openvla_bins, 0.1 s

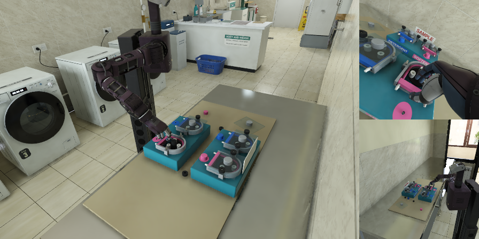R -70 75 959, 19 71 67, 82 26 -51, 32, tips 13 17 105, 20 62 106, 5 61 105, -8 34 53, -18 33 48. Base. Camera 691, -5 -84 -55

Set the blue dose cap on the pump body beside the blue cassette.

144 116 125 123 119 126 120 128 128 128 128 128 128 128 128 128 128 128 128 128 128 128 128 128 128
